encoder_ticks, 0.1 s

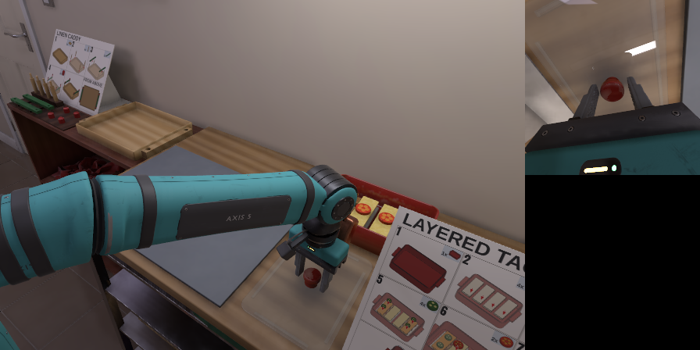R joints 4 -7 112 0 75 -19, 579 -39 29, 0 0 -100, -26 97 0, 52. Camera 208 -360 620, 48 67 -57, 82 -56 3
2096,1973,3322,2047,2896,1830,52

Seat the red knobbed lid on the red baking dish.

2095,1973,3322,2047,2897,1831,27
